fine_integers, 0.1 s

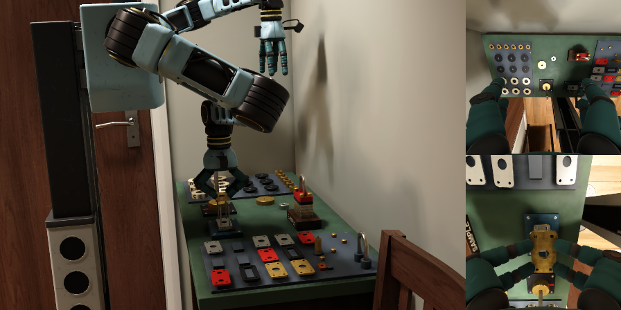R 252 1 891, -1 -1 -100, -100 -1 1, 24, tips 19 -19 109, 19 20 109, -19 20 109, -19 -20 109. L 442 217 1193, 0 0 -100, 0 -100 0, 112, tips 19 66 131, 19 -66 131, -19 -66 131, -19 66 131. Base. Camera 99 -1387 1305, 13 97 -21, 99 -14 -5
25201,144,89101,22253,-22054,6,2372,1857,-1948,10880,1857,2044,10909,-1857,2029,10910,-1857,-1963,10888,44179,21670,119254,31408,7,-29,11170,1859,6611,13104,1857,-6606,13105,-1857,-6607,13105,-1857,6614,13101,0,0,0

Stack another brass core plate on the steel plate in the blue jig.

25430,1707,89081,22224,-22202,-64,890,1858,-1367,10583,1857,1192,10438,-1857,1175,10438,-1857,-1123,10426,44159,21643,119259,31411,6,-7,11170,1859,6611,13104,1857,-6606,13105,-1857,-6606,13105,-1857,6614,13101,4,2,0
